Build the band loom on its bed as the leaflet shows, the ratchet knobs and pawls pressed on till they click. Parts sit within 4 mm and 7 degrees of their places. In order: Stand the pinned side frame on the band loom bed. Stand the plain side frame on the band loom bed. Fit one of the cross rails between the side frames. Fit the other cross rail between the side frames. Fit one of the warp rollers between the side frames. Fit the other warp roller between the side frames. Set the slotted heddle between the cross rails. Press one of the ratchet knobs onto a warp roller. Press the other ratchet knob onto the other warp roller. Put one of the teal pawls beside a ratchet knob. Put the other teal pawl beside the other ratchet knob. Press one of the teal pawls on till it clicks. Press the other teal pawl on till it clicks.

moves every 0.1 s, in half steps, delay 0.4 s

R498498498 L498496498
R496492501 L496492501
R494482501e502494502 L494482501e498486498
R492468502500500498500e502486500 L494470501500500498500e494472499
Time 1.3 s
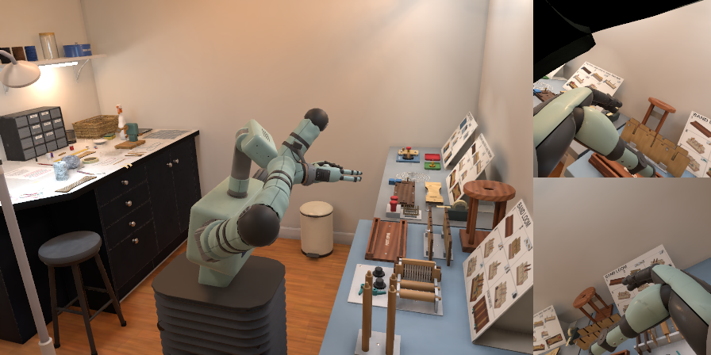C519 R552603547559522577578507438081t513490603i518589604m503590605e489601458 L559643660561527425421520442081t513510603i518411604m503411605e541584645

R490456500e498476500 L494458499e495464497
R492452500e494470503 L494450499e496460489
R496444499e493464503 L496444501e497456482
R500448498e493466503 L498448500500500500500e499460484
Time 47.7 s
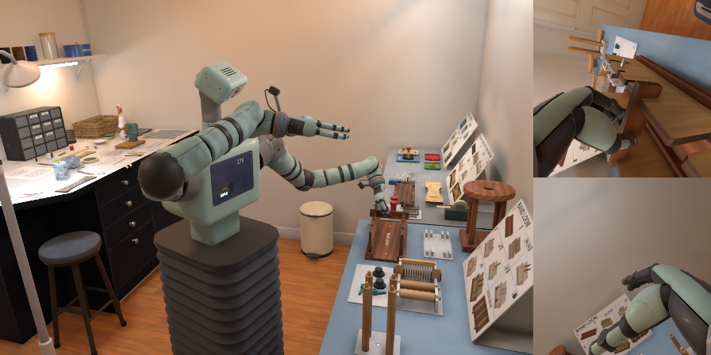C519 R537561507582522552552507415081t513490603i518589604m503590605e443567449 L611680637547586481532503595013t512474604i519450605m505449605e529648659

L499484411493500497500
L501492398493500497500m500499500
L500496396493500497500
L500496394493500497500e511530449
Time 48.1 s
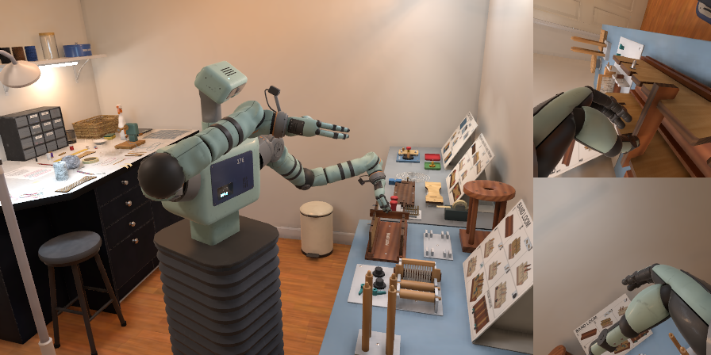C519 R537561507582522552552507415081t513490603i518589604m503590605e443567449 L611673633547586481532503595021t512477604i519444605m505444605e529648659

L500498396492500500500e514528444
L498500396492500500500e512524445
L498506396493500497500e509524441
L499516398493500497500e506526434
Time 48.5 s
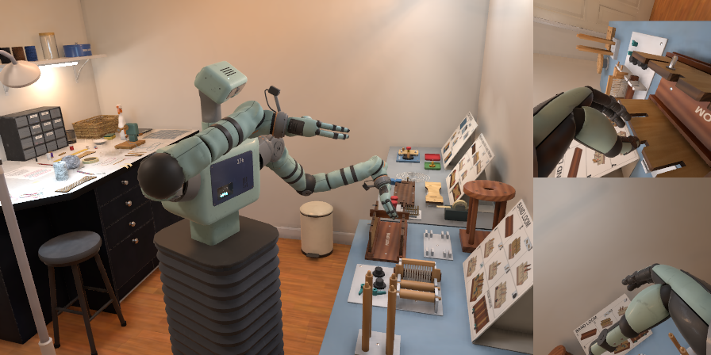C519 R537561507582522552552507415081t513490603i518589604m503590605e443567449 L612672610549584477532507595023t512478604i520443605m505443605e531654650

L500528402491500498500
L500538406493500497500
L499542413493500497500
L497540423493500497500
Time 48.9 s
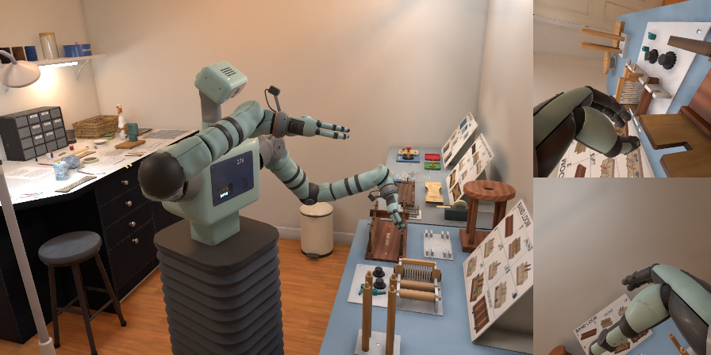C519 R537561507582522552552507415081t513490603i518589604m503590605e444567450 L612674590549583474531511594023t512478604i520443605m505443605e533658640

L498534437495500497500
L498524458
L497512476
hold
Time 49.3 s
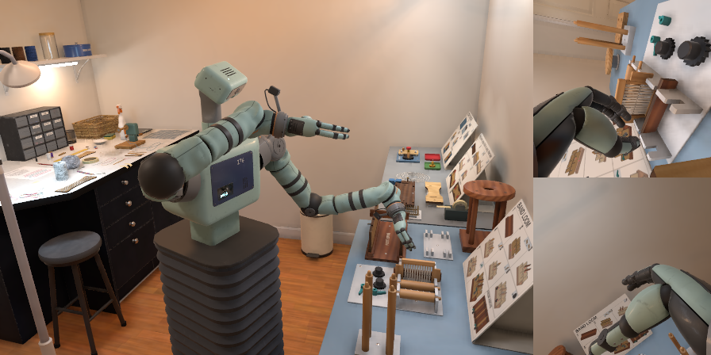C519 R537561507582522552552507415081t513490603i518589604m503590605e444567450 L613683566550581469532516593023t512478604i520443605m505443605e533663622

hold
hold
hold
hold
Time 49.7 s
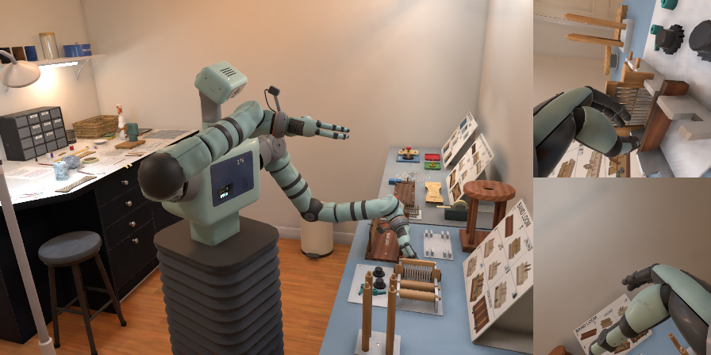C519 R537561507582522552552507415081t513490603i518589604m503590605e443567450 L613689558551580468532517593023t512478604i520443605m505443605e533664618

hold
hold
L498520502498500500500
L498542500t500497500i500503500m500503500
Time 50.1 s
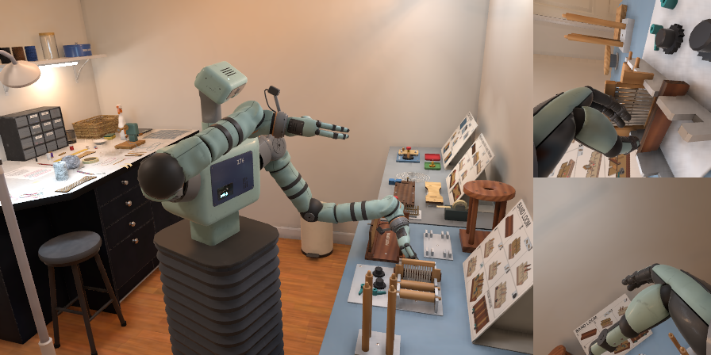C519 R537561507582522552552507415081t513490603i518589604m503590605e443567450 L613688558551580468532517593023t512478604i520443605m505443605e533664618

L495544497t500495500i500505500m500505500e490506480
L495536493500498500500m500505500
L495518495t500495500i500505500m500505500
L496504499t500496500i500505500m500505500
Lt500496500i500505500m500505500
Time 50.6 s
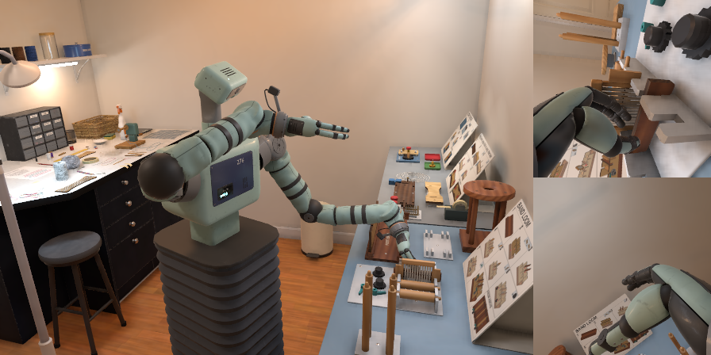C519 R537561507582522552552507415081t513490603i518589604m503590605e443567450 L613696558551579467532518593018t512476604i520445605m505445605e532665615

Lt500495500i500505500m500505500
Lt501500500i500505500m500500499
Lt500501500i500506500
Lt501491497i500504498m500505498
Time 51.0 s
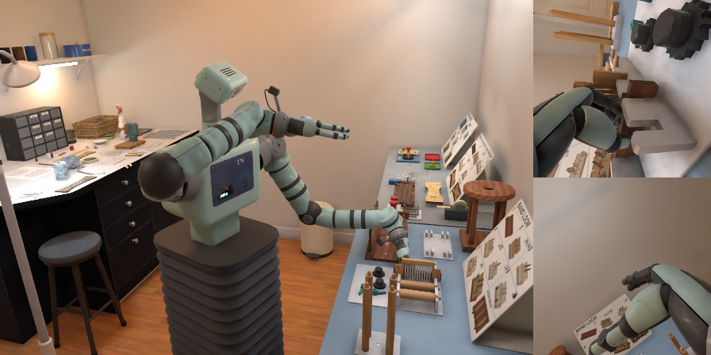C519 R537561507582522552552507415081t513490603i518589604m503590605e443567450 L613699557551579467531518593008t512471605i520451605m505451606e531665614

Lt502482494i499506497m499509497
Lt503477490i498508495m499511495
Lt503478491m499510495
Li497510496
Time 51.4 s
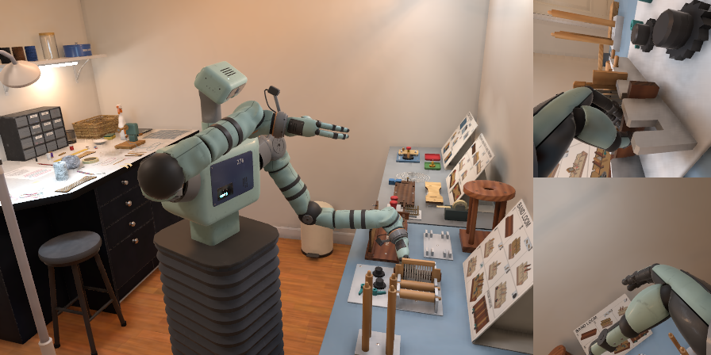C519 R537561507582522552552507415081t513490603i518589604m503590605e443567450 L613699557551579467531518593006t512472605i520454606m506451605e531665614

hold
L498496500
L498482500
L498464500
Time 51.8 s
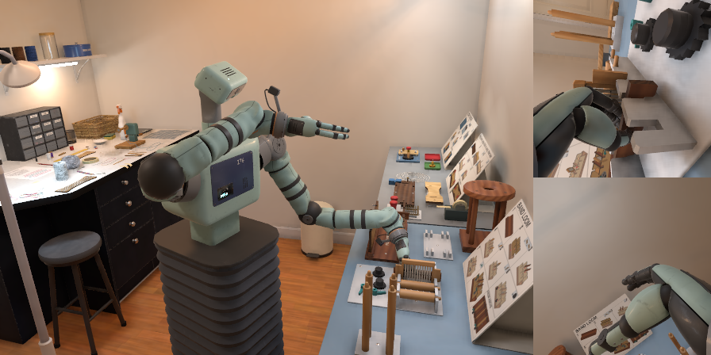C519 R537561507582522552552507415081t513490603i518589604m503590605e443567450 L613699557551579467531518593004t512469604i520453605m506452605e531665614

L498454502
L498452502
L497450517
L493450540
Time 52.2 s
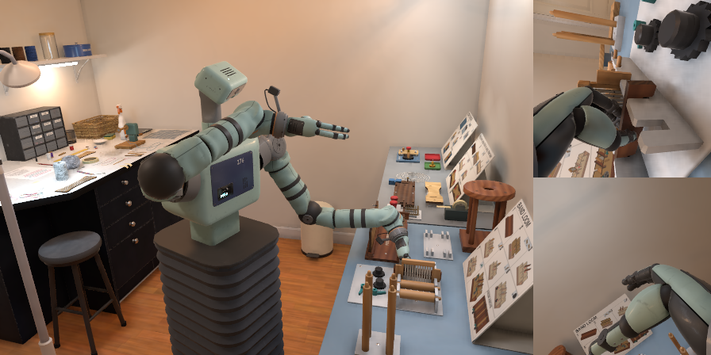C519 R537561507582522552552507415081t513490603i518589604m503590605e443567450 L613695557551579468531518593004t512469604i519453605m506453605e531665615

L490450565
L488448586
L488448596e492490565
L488450598
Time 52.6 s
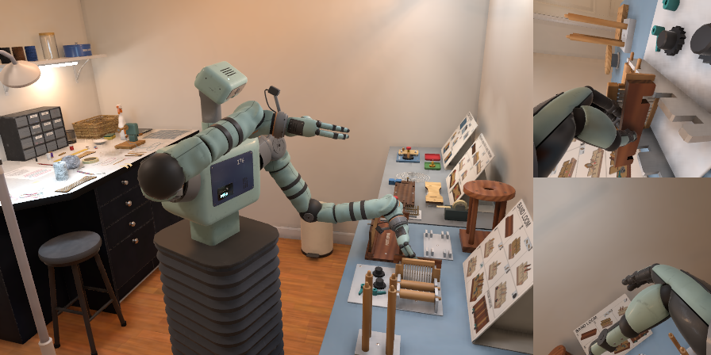C519 R537561507582522553552507415081t513490603i518589604m503590605e443567450 L612685561551580468531518593004t512469604i519453606m506453605e532664621

L488460598
L487470602
L486480605
L486488607e478482553
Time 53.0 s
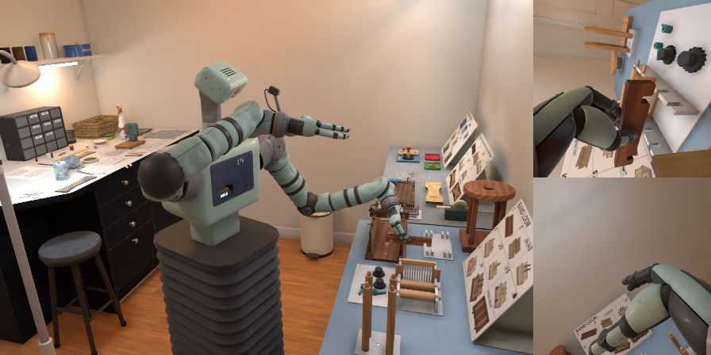C519 R537561507582522553552507415081t513490603i518589604m503590605e443567450 L610674581551579468531518593004t512469604i519453606m506453605e530662635

L487496602t502480492m499511495
L488500596
L491510569
L493522536
